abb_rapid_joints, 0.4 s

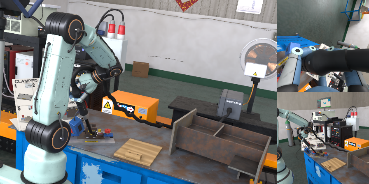R joints 9 -1 121 44 84 -100, 300 126 1214, -22 72 -66, 34 69 64, 0, tips 0 -9 131, 4 2 131, -6 0 131. Torso joints 322. Base. Camera -810 -604 1624, 91 32 -26, 36 -92 13
MoveAbsJ [9.0,-1.1,121.3,43.5,84.5,-100.3], vmax, fine, tool0;
g_MoveTo 0.0;
Set_thumb [0.0,-9.5,131.3];
Set_index [4.1,2.0,130.7];
Set_middle [-6.4,0.4,130.9];
Set_torso [321.9];
Set_base [0.0,0.0,0.0];

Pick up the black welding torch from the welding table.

MoveAbsJ [9.9,-6.2,123.4,43.4,83.5,-100.5], vmax, fine, tool0;
g_MoveTo 3.6;
Set_thumb [0.0,4.7,121.7];
Set_index [-11.2,-6.3,116.4];
Set_middle [10.9,-6.7,115.7];
